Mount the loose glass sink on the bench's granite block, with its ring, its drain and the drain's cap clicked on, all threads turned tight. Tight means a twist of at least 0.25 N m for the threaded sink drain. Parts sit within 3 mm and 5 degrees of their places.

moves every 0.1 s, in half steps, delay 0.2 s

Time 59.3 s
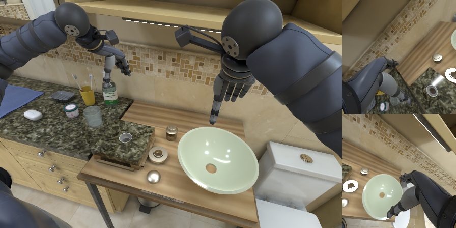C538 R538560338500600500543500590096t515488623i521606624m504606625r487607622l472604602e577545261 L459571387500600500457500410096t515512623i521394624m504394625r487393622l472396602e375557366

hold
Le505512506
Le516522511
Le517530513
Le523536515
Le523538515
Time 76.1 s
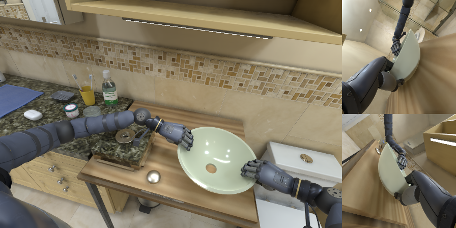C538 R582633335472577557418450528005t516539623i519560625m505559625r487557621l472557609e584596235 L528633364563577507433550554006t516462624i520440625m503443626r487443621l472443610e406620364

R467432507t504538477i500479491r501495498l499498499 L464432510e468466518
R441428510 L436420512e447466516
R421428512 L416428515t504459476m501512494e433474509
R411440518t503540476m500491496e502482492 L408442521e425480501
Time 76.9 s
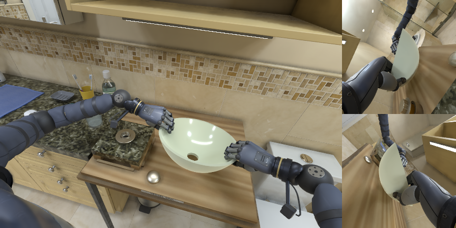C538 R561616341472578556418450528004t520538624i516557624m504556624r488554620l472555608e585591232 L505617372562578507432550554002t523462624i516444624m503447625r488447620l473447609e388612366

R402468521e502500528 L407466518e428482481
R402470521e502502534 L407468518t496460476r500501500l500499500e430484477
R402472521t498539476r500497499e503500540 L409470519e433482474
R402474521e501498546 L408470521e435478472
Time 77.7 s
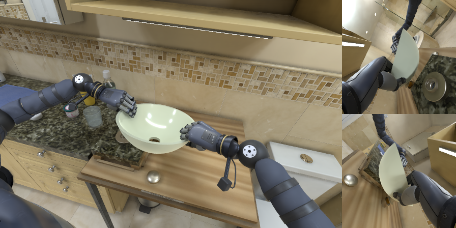C538 R522608351472578556418450528004t519538624i516557624m504556624r488554621l473555608e586591245 L466608382562578507432550554002t522462624i516444624m503447625r488447621l473446609e358605356

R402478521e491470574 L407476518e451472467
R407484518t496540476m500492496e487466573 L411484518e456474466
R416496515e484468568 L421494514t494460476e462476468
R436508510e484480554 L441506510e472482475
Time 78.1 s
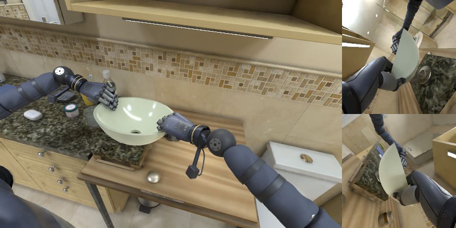C538 R502605356472578556418450528004t519538624i516557624m504555624r488554621l473555608e585586260 L446605387562578507432550554002t522462624i516444624m503447625r488447620l473447609e347600349

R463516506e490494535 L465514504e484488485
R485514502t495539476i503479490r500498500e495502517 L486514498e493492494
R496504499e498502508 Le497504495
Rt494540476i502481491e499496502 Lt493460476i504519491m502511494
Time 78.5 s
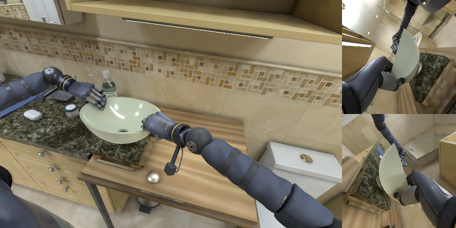C538 R490608359472578556418450528004t518538624i516557624m503555624r488554621l473555608e582582270 L435609390563578507432550554002t521462624i516443624m503447625r488447620l473447609e341596344

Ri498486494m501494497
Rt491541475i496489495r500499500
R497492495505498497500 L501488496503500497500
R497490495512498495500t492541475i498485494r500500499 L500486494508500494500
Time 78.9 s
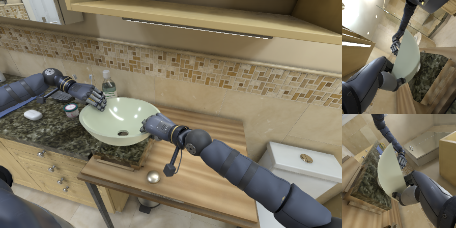C538 R490609359472578556419449529004t521537624i524557624m504554624r488553621l473555608e582582271 L435609389562578507432550554002t521462624i516444624m503446625r488447620l473447609e340596343

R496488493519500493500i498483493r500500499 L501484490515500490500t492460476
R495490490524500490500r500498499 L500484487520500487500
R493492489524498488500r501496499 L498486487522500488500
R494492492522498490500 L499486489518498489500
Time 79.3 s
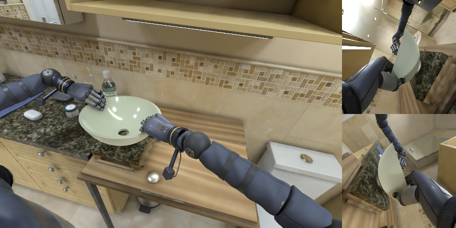C538 R490609359474574562417450525004t519537624i522558625m504556624r487555621l473555608e582583270 L435609389566574513434548558002t521462624i516444624m503447625r488447620l473447609e339595342

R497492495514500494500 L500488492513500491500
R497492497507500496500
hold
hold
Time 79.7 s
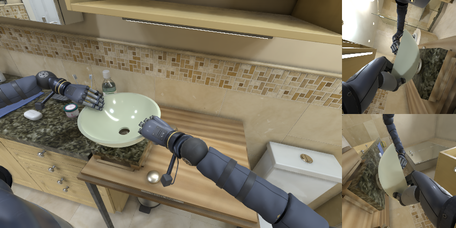C538 R490608358478567571414453519004t519537624i521558625m504556624r488554622l473555608e582587269 L434608389570569521437544564002t521462624i516444624m503447625r488447620l473447609e335592338

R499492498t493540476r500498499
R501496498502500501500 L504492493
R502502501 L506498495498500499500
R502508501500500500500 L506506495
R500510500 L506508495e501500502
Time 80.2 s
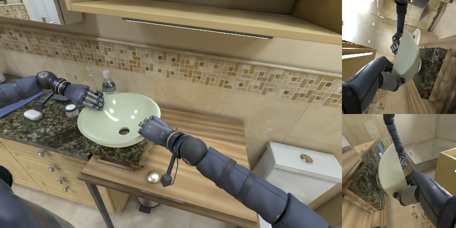C538 R490609358478567571414453519004t519537624i521558625m504555624r487554622l473555608e582587269 L434608389570569521437544564002t521462624i516444624m503447625r488447620l473447609e335592338

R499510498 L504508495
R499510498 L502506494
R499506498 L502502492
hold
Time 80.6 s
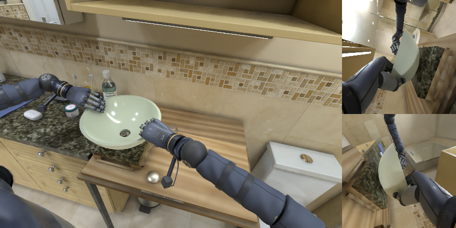C538 R490612358478568570414453519004t519537624i521558625m504555624r487554622l473555608e582589268 L435611389569569521436544563002t521462624i516444624m503447625r488447620l473447609e336593339

hold
hold
R498502499t498531485i500487495m501495498 L503498497t494468484i503517492m502509495r500501500
Rt497511496i500495498m500498499r500499500 Lt496489496i502505498m501503498
R500500500t500499500i500501500m500501500r500501500l500501500 Lt500501500i500499500m500499500r500499500l500499500
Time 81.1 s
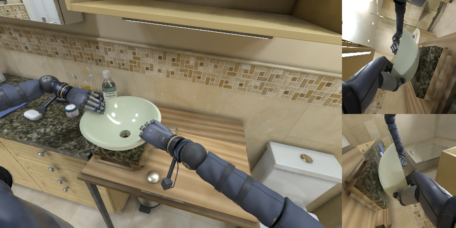C538 R490613358478568570414452519004t519538624i521558625m504556624r487554622l473555608e582590268 L435613389569569521437544563002t520462624i516443624m503447625r488447620l473447609e336593338

Rt499498500i499502500m500502500r500503500l500502500 Lt500502500i500498500m499498500r500498500l500498500
R502500501t499498499i500504500m500504500r500504500l500504500 L501496498t499502499i499497500m499497500r500496500l500496500
R504496499500500500500t499498499i500505500m500505500r500505500l500505500 L498492499t499502499i499496500m499496500r500495500l500495500
R512478493t497488500i500512501m500512501r500515500l498513501 L490476505t496511499i501486501m500486500r500490500l498486501
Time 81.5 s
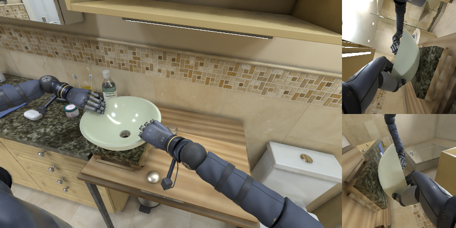C538 R490613358478567571414452518009t520534624i521559625m504556624r487555622l473556608e582590269 L435613389570569521437545563007t522466625i516442624m503445625r488446621l473446609e336594339

R520460489t495479500i500518501m500517501r500519500l499519501e510448482 L481460509t494522499i502478501m500484500r499479501l499479501
R525446486t496484500i500513500m500515501e511432476 L476448512500498500500t495520500i503481501m501482500r500482501l500482501
R525446485496504499500t498493500i500506500r500509500l501511500e509440471 L475444514499494502500t497511501i503491501m501487501r500487500l500487499e498490499
R523452486488512497500e504458478 L486442513498478508500t499502501i503499501r500494500l501493499e487464488
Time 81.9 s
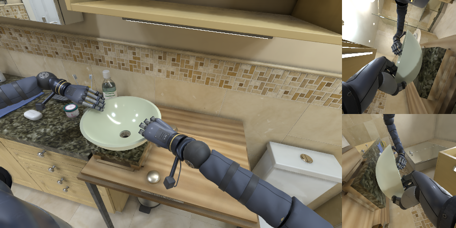C538 R492609357478567571414452518033t517522624i521572625m504569625r487570622l472570610e583584266 L433608390570569521437545563032t518477624i517428625m502432625r487433621l472431610e336592339

R520460489481520494500 L499442510496462513500m501497500e478442477
R522462488476526495500 L519444508496452520500i501501500e487458488
R526464483476528497500 L538452507495450524500e510500515
R528470481476526497500 L552460507495450525500e533524545
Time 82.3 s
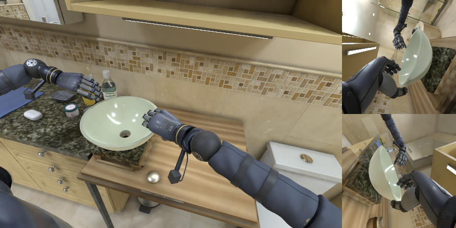C538 R497599354485573567415456528048t515515624i521578625m504578625r487578622l473580610e584575262 L430596393562573530426542552053t515488625i520419626m503420626r487420622l473418609e333585336

R532476482474526496500 L560470507493450525500
R535480481473526498500 L567478507493448525500
R538484476475528501500 L569484506490448526500
R541488473474528503500 L572488505486446525500
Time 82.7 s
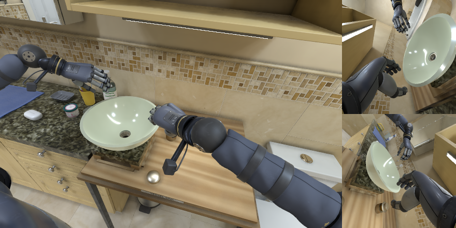C538 R504593350498584554422465552048t515515624i521578625m504578625r487579622l473580610e584568260 L438588395534583544406528520053t515487625i521420626m504420625r487420622l473417609e339588344

R544492471474528505500 L574494503484444525500
R545494469474528505500 L576498504482444524500
R545494469473528507500 L576500504481446522500
R547494468473528507500 L578504504481444515500
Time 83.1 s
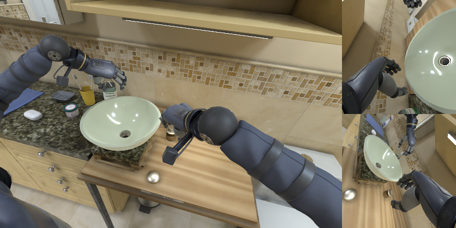C538 R512590344506593536435476572048t515515624i521578625m504578625r487579622l473580610e584564256 L452586396501591542402510481053t515487625i521420626m504420625r487420622l473417609e362587364

R547494468474528509500 L579508502480442511500e623462530
R548494466476528510500 L581512501480442504500
R548492466476526510500 L583514502484442499500e591432504
R540494472481522509500e500498471 L585516502490442493500e574428497
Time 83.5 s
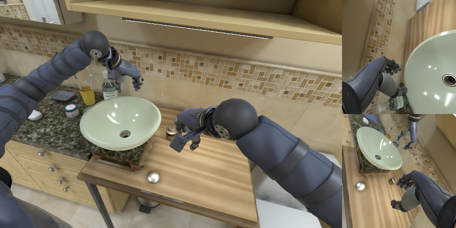C538 R521590337507598519451487586048t515515624i521578625m504578625r487579622l473580610e585562250 L465586396478594527415495447053t515487625i521420626m504420625r487419622l473417609e390579374

R532494478485516508500 L580514503493442488500e578450492
R519496487493510504500 L582522499499442483500e583472489
L584528500503442482500e586488486
L584534498508442481500e587494482
